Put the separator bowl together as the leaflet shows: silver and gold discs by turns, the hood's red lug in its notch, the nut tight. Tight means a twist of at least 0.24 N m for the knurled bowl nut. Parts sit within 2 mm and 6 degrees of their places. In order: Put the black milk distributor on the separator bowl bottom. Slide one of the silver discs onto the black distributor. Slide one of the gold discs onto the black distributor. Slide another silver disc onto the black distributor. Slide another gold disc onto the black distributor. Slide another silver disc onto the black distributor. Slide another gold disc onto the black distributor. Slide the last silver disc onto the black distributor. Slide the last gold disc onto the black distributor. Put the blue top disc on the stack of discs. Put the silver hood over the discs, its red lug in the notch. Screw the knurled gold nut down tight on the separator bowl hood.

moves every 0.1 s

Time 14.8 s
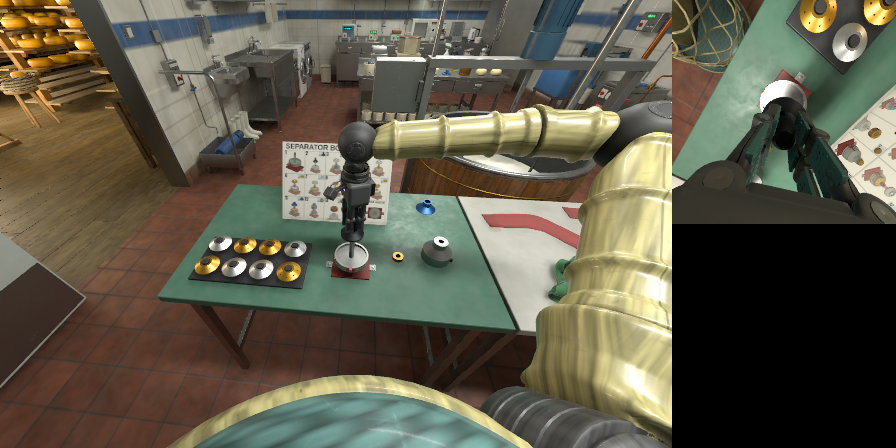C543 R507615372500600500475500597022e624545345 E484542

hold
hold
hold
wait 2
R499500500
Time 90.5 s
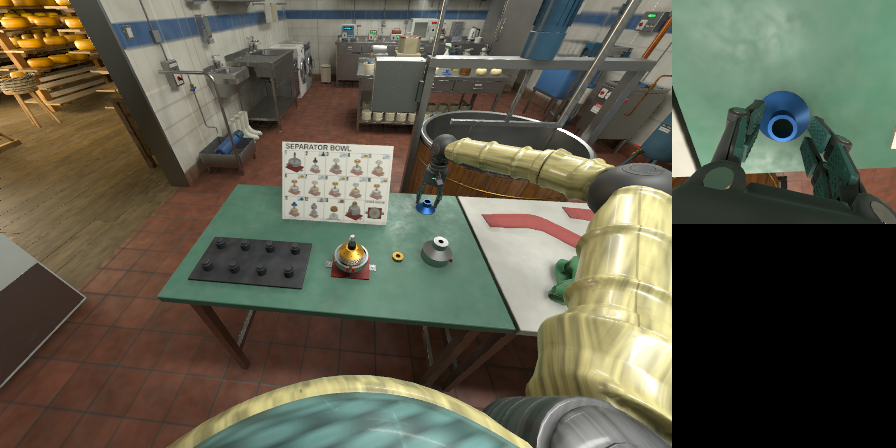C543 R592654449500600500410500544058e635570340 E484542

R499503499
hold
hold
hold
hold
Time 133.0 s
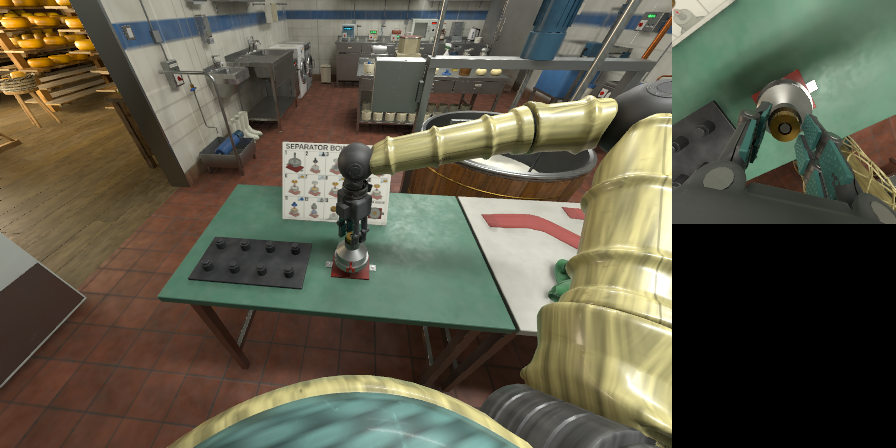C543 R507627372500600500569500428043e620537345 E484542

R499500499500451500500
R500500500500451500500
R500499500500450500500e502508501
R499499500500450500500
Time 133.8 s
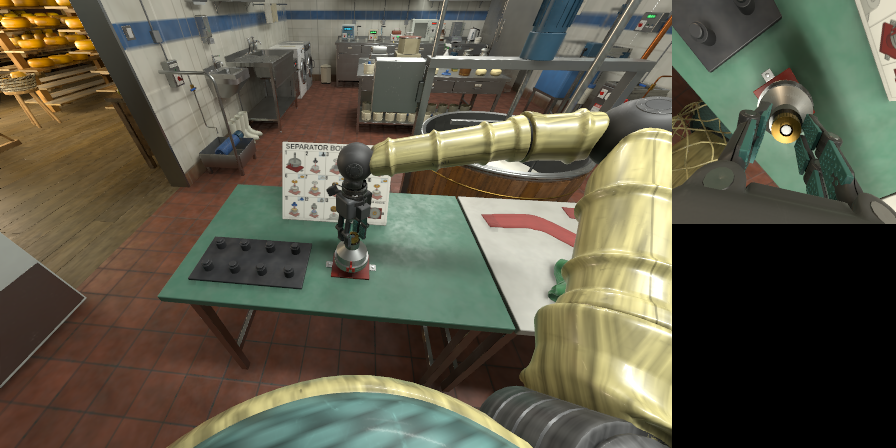C543 R507626372500600500576500565043e621544346 E484542

R500500500500451500500
R500500500500451500500
R499500499500451500500e503507501
R499500500500450500500
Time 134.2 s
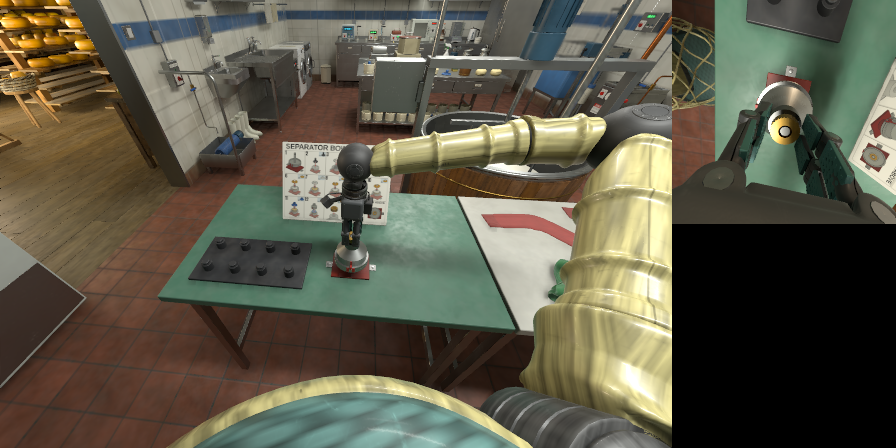C543 R507627372500600500510500599043e622547346 E484542

R500500500500450500500
R500500500500451500500
R499499499500451500500e502508501
R499499500499451500500
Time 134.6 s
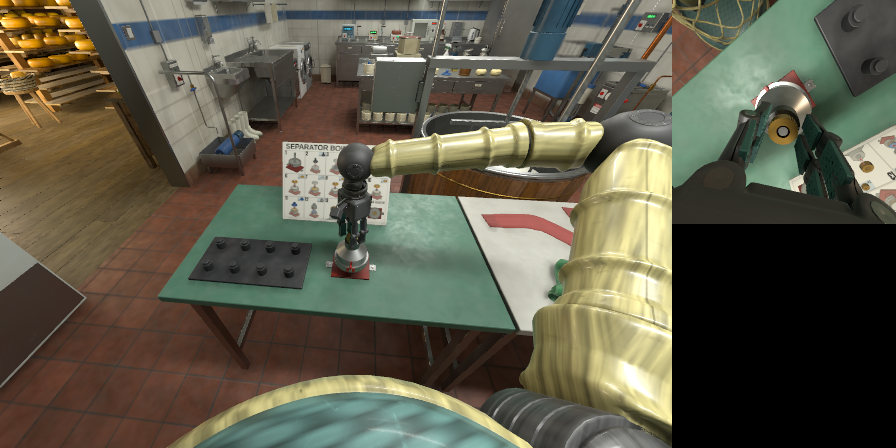C543 R507626372500600500439500579043e623549347 E484542

R500500500499451500500
R500500500500451500500
R499500499500451500500
R499500499500451500500e502507501
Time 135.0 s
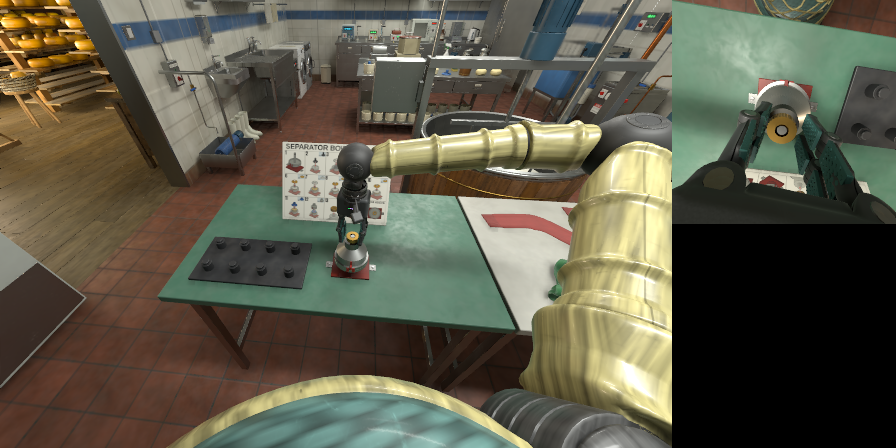C543 R507626372500600500401500516043e623550347 E484542

R500500500500451500500
R501500500500451500500
R500499500500450500500
R499500500500450500500e501507501
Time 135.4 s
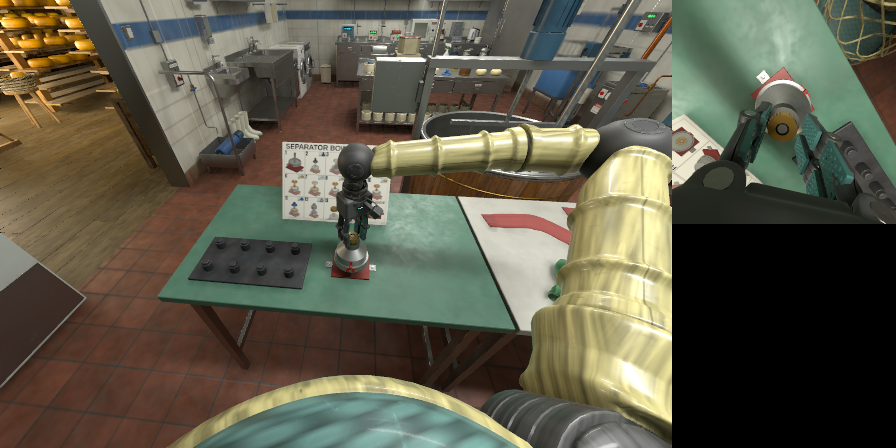C543 R507626372500600500418500443043e624552347 E484542

R499500500500453500483
R500500500500461500500
R499499499500472500500
R498499498500485500500
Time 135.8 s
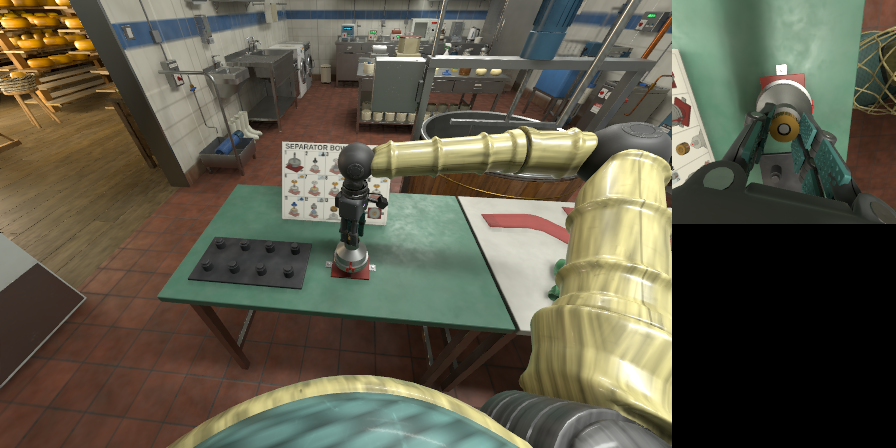C543 R507627372500600500457500410033e624554347 E484542

hold
hold
R498500498500501500490
hold
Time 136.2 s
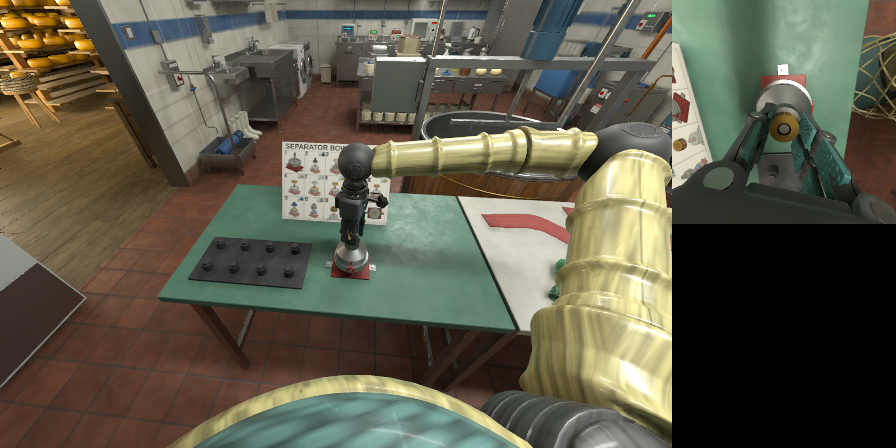C543 R508627372500600500459500409033e624554347 E484542

hold
R498500498500514500500
R498500498500529500500
R498500498500540500500e501500500
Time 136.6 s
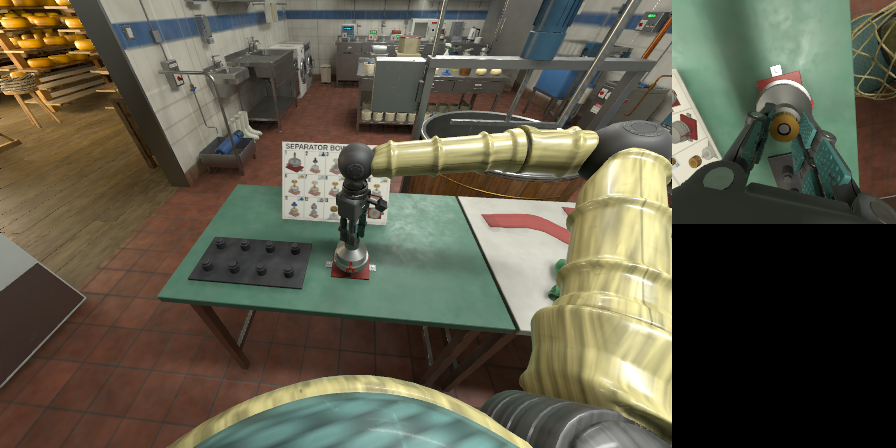C543 R508627372500600500435500424033e624553347 E484542

R498500498500548500500
R498500498500551500500
R498500498500552500500
R498500498500553500500e499496500
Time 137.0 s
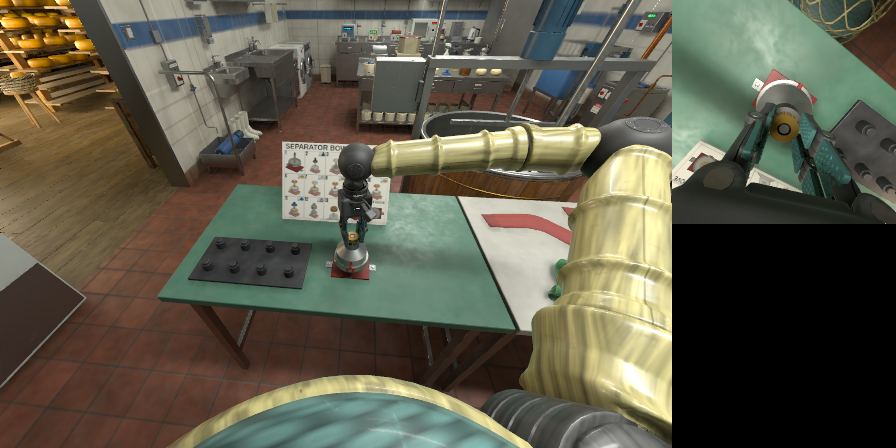C543 R508627372500600500400500491033e623552347 E484542

R497500498500553500500
R497500498500552500500
R497500498500552500500e498496500
R497500498500552500500
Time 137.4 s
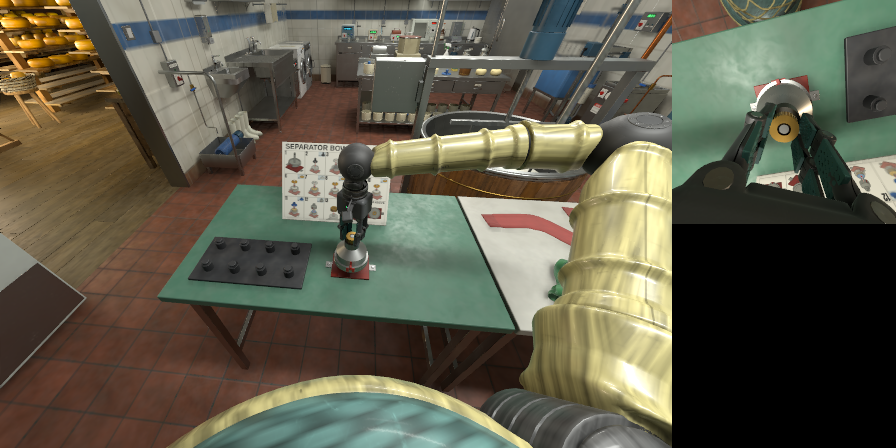C543 R508627372501600501423500564033e623550347 E484542

R497500498500552500500
R497500498500553501500e498497500
R497500498500553501500
R497500498500552501500
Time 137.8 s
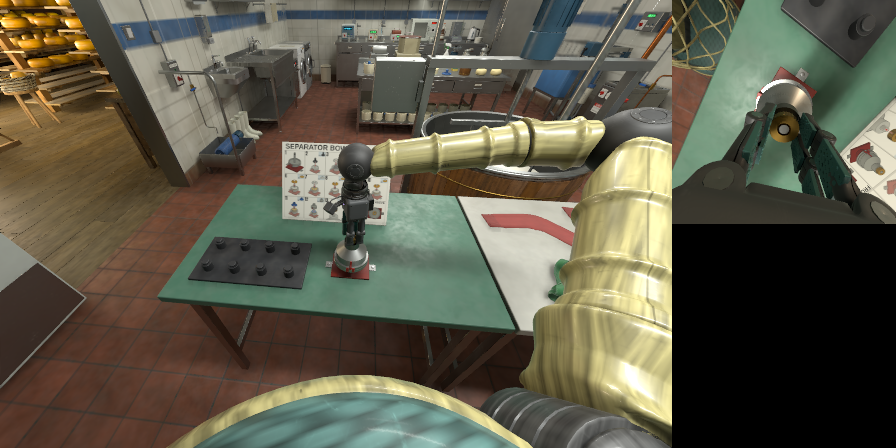C543 R508627372501600500491500600033e622548346 E484542

R497500499500552500500
R497500499500552500500e499496500
R497500499500552501500
R497500499501552501500
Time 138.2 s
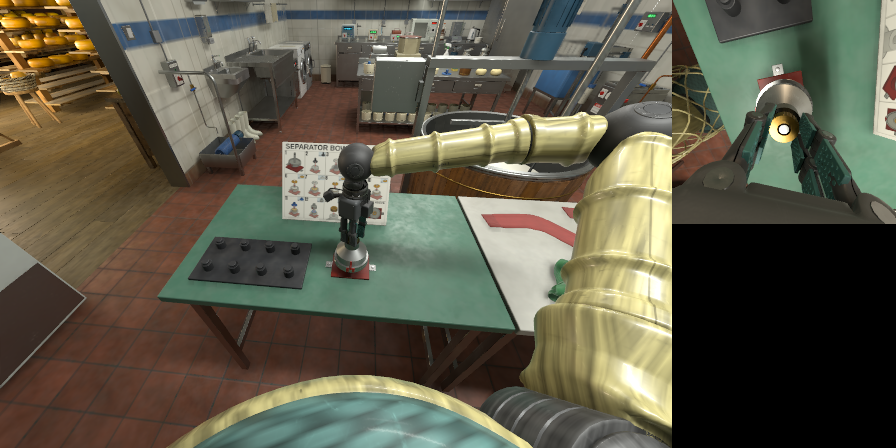C543 R508627372500600500564500577033e622546346 E484542

R497500499501552500500
R497499499500553500500e498495500
R497499499500553500500
R497499499500552500500
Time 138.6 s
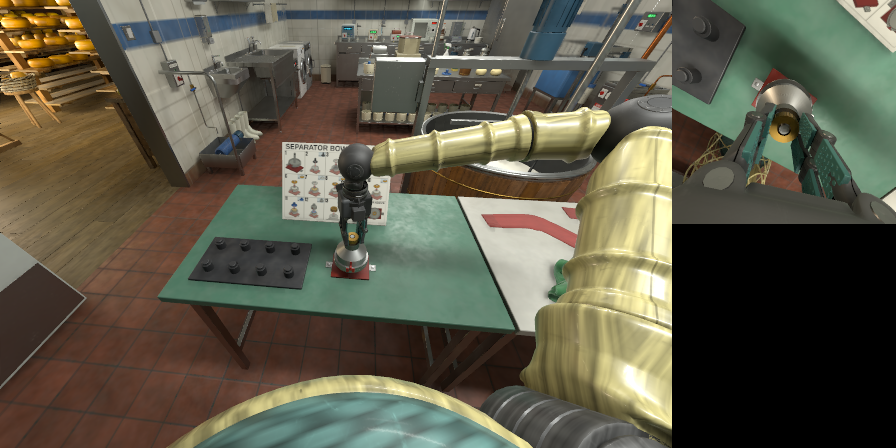C543 R508627372500600500600500510033e621543346 E484542

R497499499501552500500e497494499
R497499499501553500500
R497499499500552500500
R498499499500552500500
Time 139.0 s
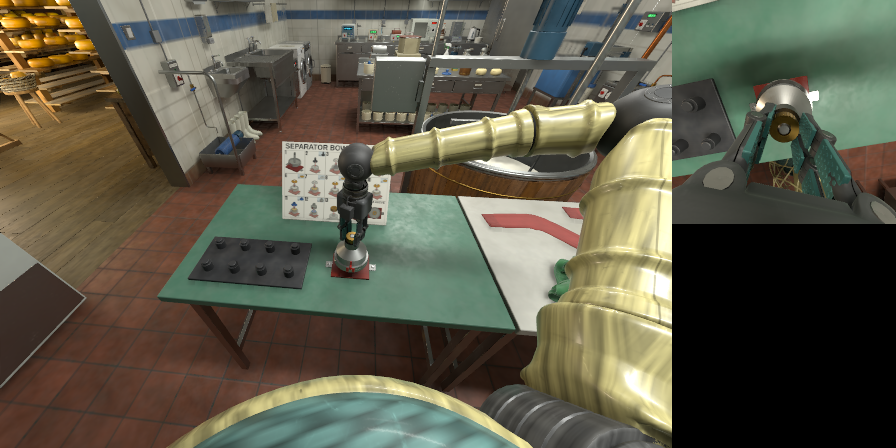C543 R508627372500600500578500437033e620539345 E484542

R498499499500552500500e496494500
R498499499500552500510
R498499499500546500500
R498499499500535500500
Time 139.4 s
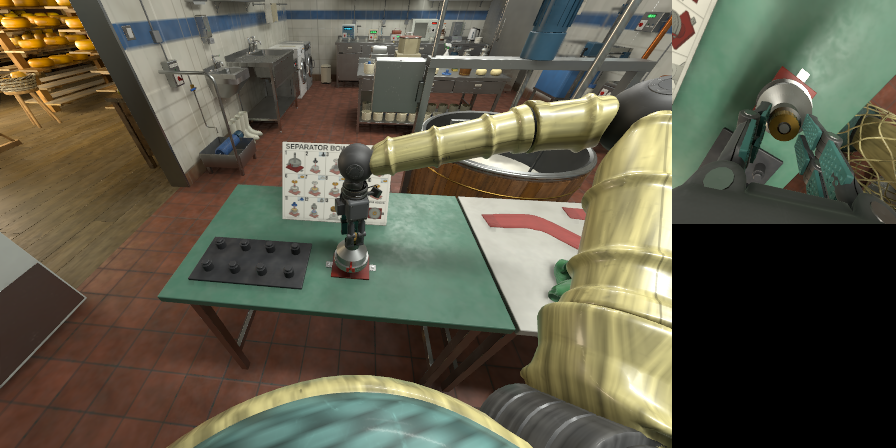C543 R507627372500600500517500402043e619536345 E484542

R499500499500514500500
R500500500500492500500
R500500500500472500500e501508502
R499500500500458500500
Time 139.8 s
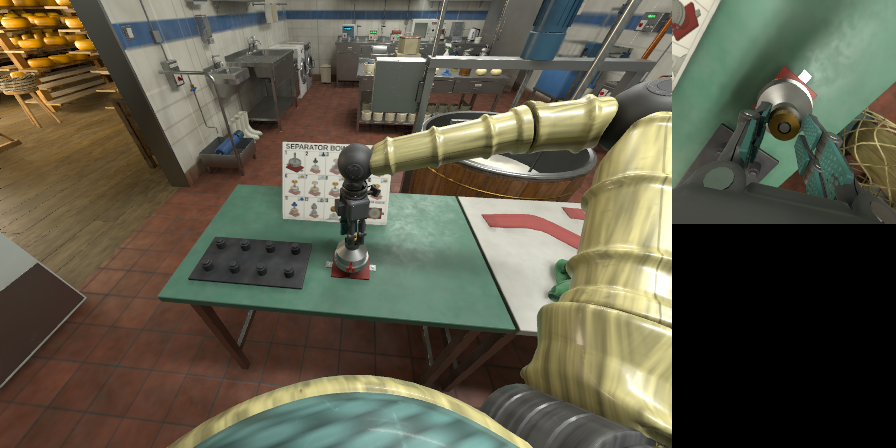C543 R507627372500600500538500408043e619537345 E484542

R500500500500452500500
R500500499500451500500e503508501
R499499499500451500500
R499500500500451500500
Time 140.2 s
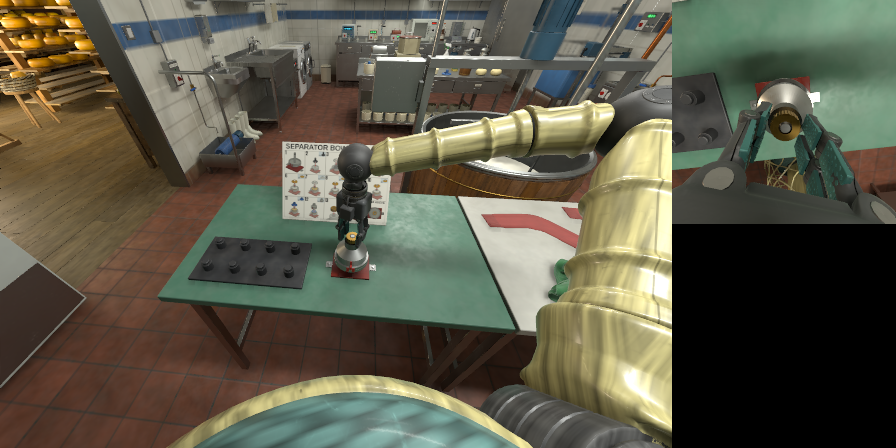C543 R507627372500600500591500458043e620540345 E484542

R499500500500451500500e502508502
R500500500500451500500
R500500500500451500500
R500500500500451500500
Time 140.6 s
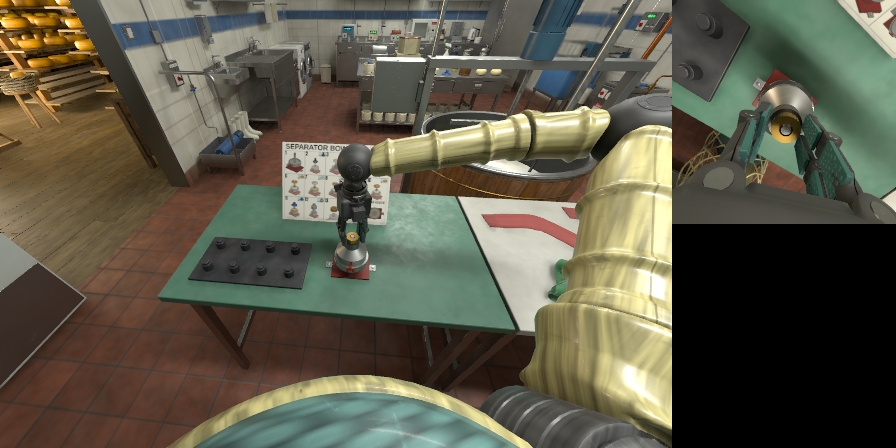C543 R507627372500600500595500532043e621543346 E484542

R500500499499450500500e503509501
R500500499499450500500
R500500500500451500500
R499500500500451500500
